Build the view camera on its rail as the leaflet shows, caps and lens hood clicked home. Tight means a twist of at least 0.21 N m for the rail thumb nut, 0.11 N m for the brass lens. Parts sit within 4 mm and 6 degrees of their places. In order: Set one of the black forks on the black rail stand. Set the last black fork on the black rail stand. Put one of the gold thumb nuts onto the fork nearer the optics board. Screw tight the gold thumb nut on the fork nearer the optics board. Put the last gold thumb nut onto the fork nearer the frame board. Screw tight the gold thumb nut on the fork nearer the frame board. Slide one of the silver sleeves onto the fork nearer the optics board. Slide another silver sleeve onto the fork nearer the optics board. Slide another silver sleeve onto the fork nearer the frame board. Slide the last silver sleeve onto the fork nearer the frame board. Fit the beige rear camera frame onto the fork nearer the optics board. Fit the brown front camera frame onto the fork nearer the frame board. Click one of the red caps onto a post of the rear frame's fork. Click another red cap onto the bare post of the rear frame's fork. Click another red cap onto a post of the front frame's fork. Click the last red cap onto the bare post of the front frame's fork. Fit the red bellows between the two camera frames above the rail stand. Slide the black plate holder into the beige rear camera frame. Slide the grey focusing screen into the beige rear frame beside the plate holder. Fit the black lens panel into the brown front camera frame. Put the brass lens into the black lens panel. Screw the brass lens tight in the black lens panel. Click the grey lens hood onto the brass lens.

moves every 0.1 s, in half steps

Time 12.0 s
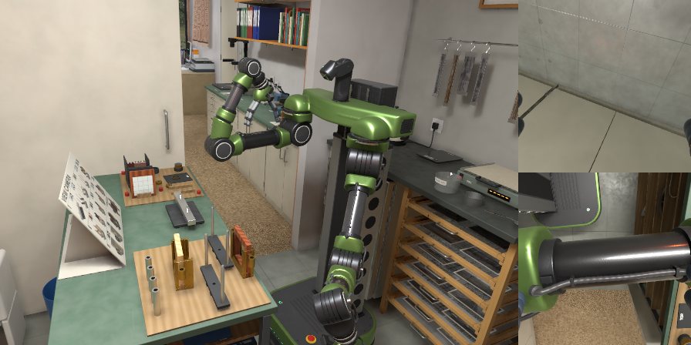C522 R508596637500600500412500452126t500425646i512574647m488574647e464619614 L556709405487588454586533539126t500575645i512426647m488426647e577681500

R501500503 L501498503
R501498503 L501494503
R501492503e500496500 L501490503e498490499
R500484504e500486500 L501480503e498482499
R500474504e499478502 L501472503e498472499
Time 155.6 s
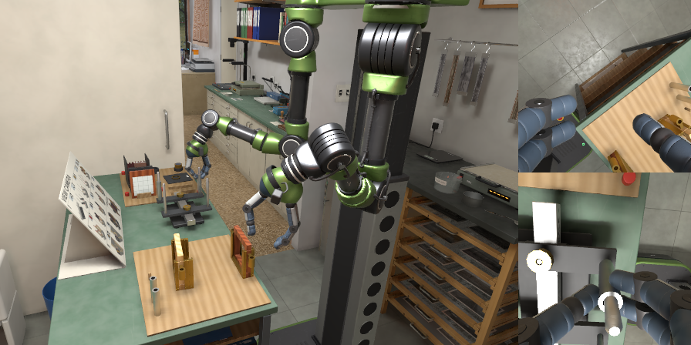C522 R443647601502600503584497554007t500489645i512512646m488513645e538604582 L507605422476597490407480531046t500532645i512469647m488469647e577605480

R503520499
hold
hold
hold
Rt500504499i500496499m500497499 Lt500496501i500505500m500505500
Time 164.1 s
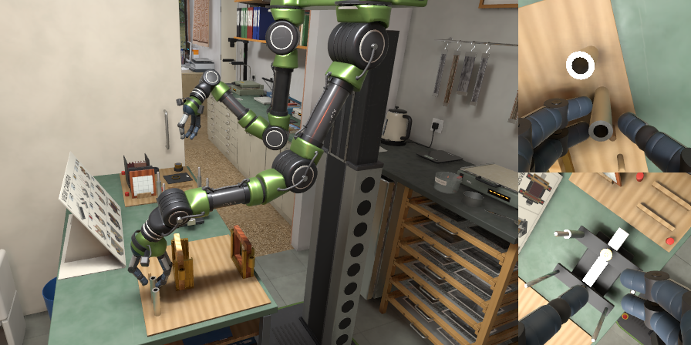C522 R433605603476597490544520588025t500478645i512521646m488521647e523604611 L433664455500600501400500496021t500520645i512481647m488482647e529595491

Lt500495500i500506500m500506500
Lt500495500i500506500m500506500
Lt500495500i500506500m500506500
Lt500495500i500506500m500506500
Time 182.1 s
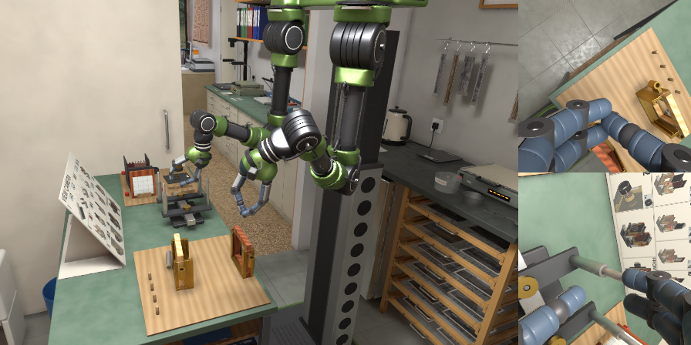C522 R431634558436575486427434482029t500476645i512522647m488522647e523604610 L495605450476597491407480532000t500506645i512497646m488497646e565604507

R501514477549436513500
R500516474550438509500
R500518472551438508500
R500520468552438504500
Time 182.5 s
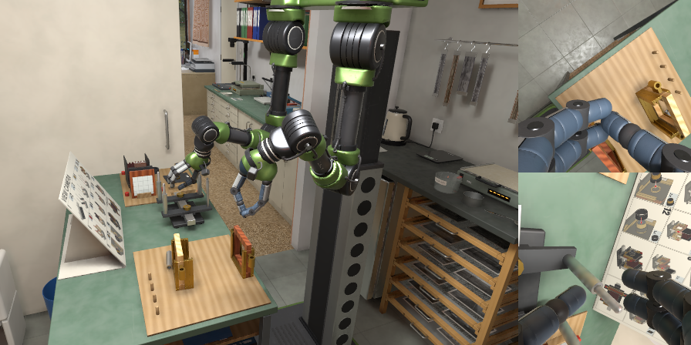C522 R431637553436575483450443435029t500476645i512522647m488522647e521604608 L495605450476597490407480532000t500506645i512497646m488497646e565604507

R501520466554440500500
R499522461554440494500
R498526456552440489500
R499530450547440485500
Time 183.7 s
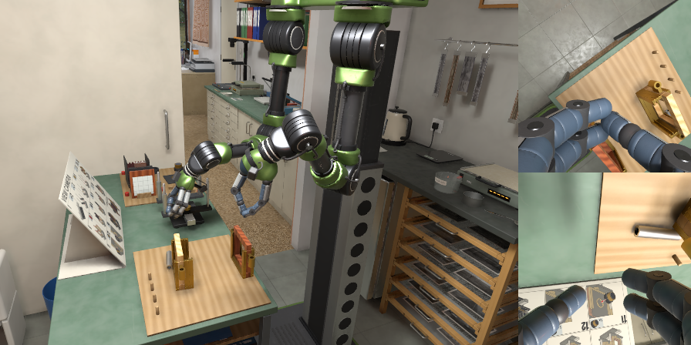C522 R430652529464582456559483421029t500476645i512522647m488523647e518604604 L495605450476597490407480532000t500506645i512497646m488497646e565604507

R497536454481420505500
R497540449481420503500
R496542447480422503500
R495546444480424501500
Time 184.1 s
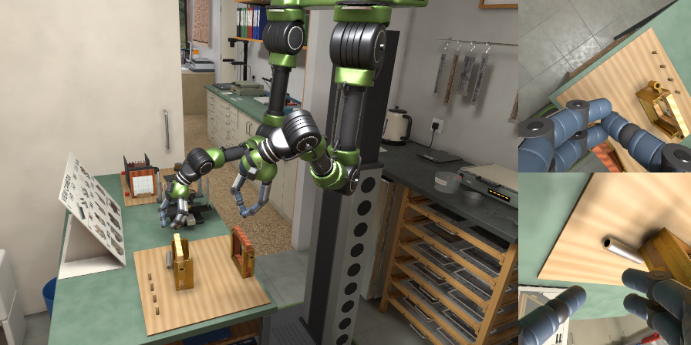C522 R430659520489577437588478458029t500476645i512522647m488523647e517604604 L495605450476597490407480532000t500506645i512497646m488497646e565604507

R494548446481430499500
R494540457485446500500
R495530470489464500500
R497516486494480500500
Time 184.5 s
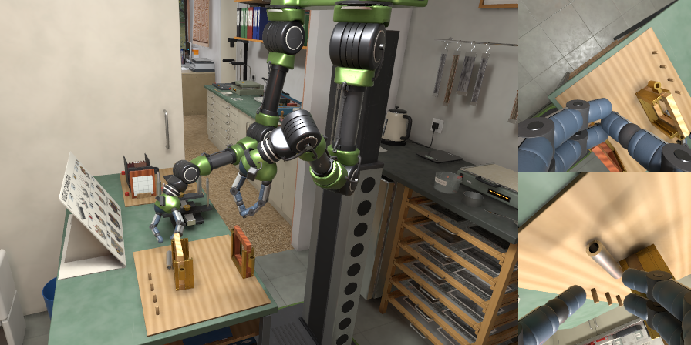C522 R430667512513572431597476493029t500476645i512522647m488523647e508602599 L495605450476597490407480532000t500506645i512497646m488497646e565604507

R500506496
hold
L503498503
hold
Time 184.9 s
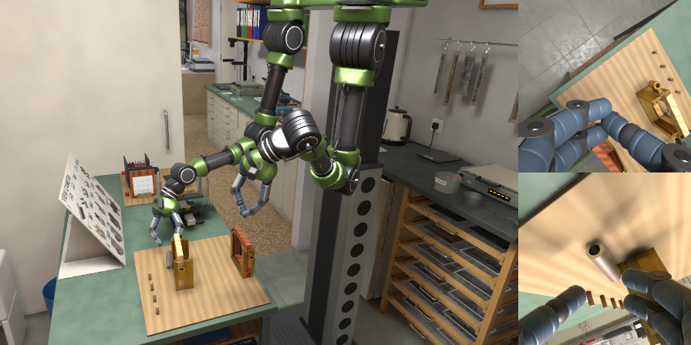C522 R430668511516571431597476497029t500476645i512522647m488523647e506602598 L495605450476597490407480532000t500506645i512497646m488497646e565604508

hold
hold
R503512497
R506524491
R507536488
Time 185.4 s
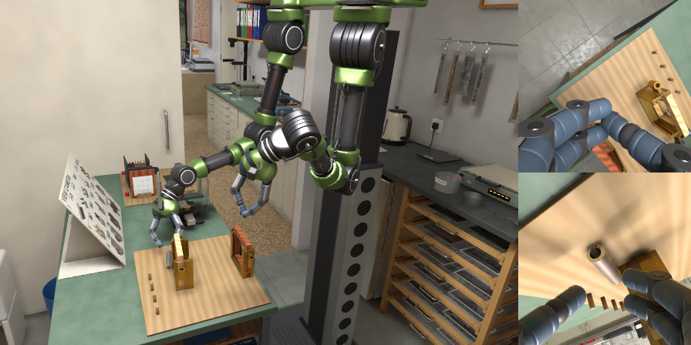C522 R430670510516571431597475497029t500476645i512522647m488523647e506602597 L495605450476597490407480532000t500506645i512497646m488497646e565605508

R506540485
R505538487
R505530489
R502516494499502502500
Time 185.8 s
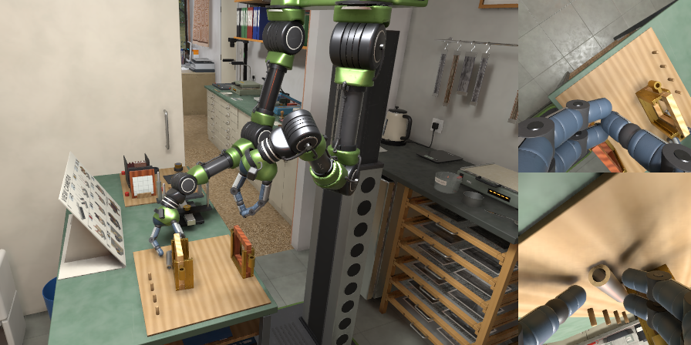C522 R431676508516571431597475497029t500476645i512522647m488523647e503601595 L495605450476597490407480532000t500506645i512497646m488497646e565605508

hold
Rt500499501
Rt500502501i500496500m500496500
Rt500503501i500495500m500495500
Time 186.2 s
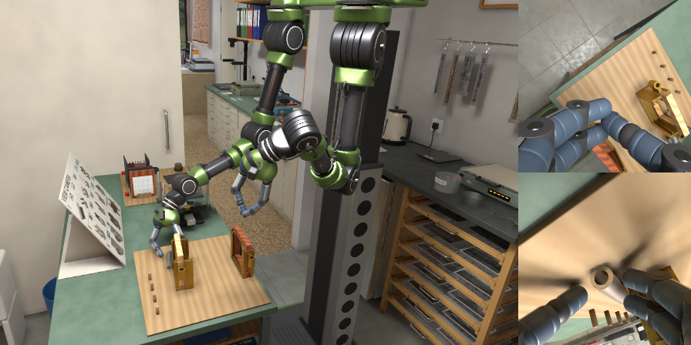C522 R431677507514570431597477496027t500478645i512522647m488522647e503601594 L495605450476597490407480532000t500506645i512497646m488497646e565604508

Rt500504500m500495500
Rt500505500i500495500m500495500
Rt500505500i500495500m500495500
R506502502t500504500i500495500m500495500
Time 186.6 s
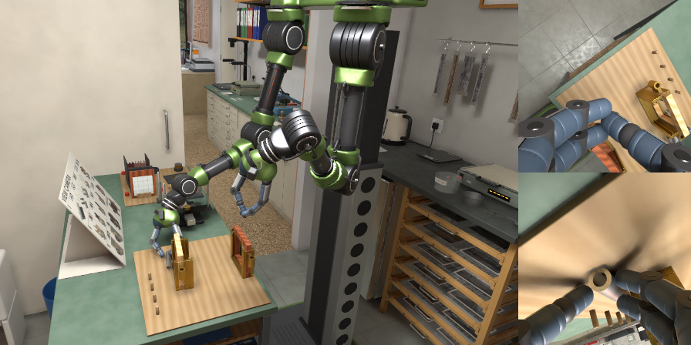C522 R430677507515570431597477496016t500483645i512516647m488516647e503601594 L495605450476597490407480532000t500506645i512497646m488497646e565605508

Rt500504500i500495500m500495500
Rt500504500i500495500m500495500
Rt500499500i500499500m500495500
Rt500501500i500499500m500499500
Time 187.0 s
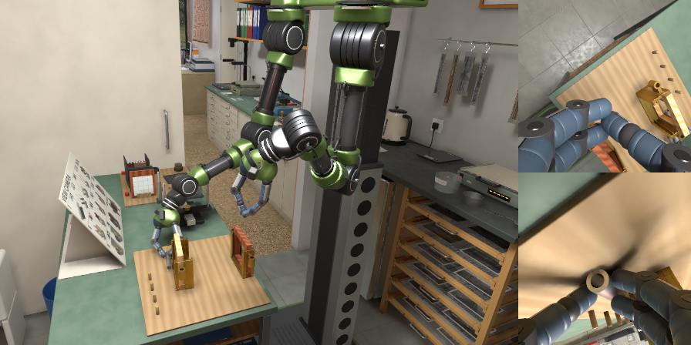C522 R431677507515570431597476496011t500485646i512514647m488512647e503601594 L495605450476597490407480532000t500506645i512497646m488497646e565604508

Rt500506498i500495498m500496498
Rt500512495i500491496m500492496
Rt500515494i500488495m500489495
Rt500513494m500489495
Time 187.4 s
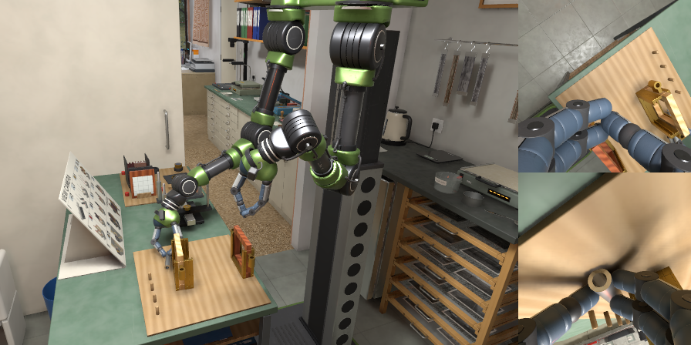C522 R431677507515570431597476497008t500487645i512514647m488511647e503601594 L495605450476597491407480532000t500506645i512497646m488497646e565604508

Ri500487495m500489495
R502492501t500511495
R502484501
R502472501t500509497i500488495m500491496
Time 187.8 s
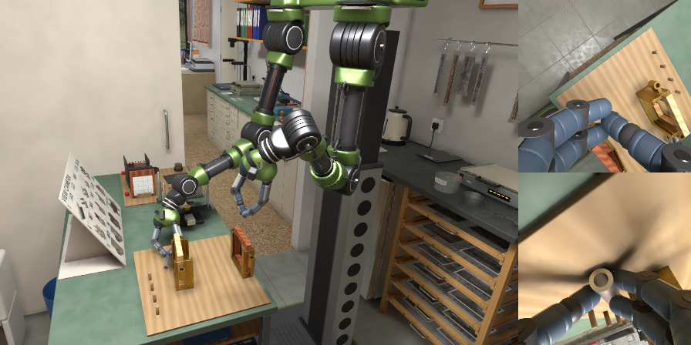C522 R431676507515570431597476496007t500488644i512514647m488510646e503601595 L495605450476597491407480532000t500506645i512497646m488497646e565605508

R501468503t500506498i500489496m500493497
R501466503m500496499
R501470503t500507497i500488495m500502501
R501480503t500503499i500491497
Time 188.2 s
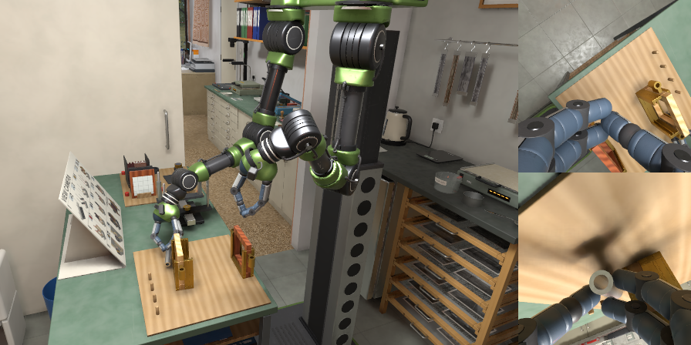C522 R431672507515571431597476496004t500488644i512514647m488504644e505601596 L495605450476597490407480532000t500506645i512497646m488497646e565605508

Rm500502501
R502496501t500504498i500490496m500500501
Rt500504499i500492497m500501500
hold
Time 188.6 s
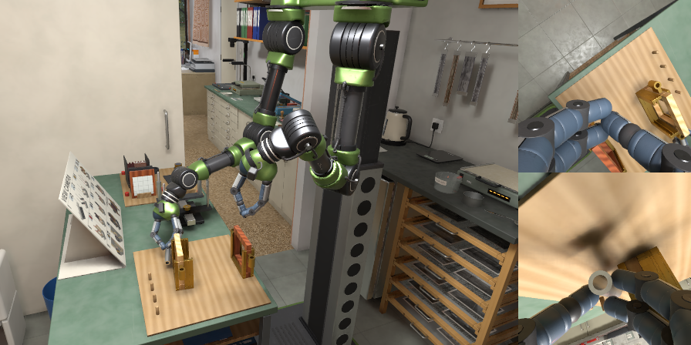C522 R431670507515571431597476496006t500487645i512514647m488506645e505601596 L495605450476597491407480532000t500506645i512497646m488497646e565605508

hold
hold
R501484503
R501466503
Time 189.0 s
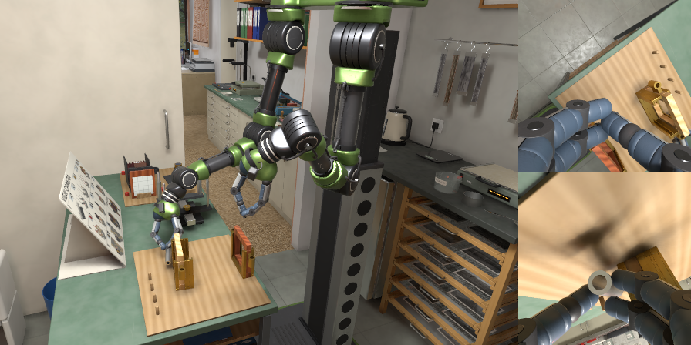C522 R431670507515571431597476496006t500487645i512514647m488507644e505601596 L495605450476597490407480532000t500506645i512497646m488497646e565605508

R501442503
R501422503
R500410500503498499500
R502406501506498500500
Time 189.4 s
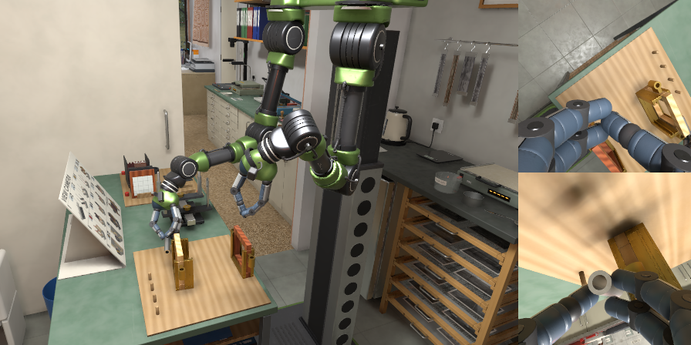C522 R431660508515571431597476496006t500487645i512514647m488507644e507602598 L495605450476597491407480532000t500506645i512497646m488497646e565604508

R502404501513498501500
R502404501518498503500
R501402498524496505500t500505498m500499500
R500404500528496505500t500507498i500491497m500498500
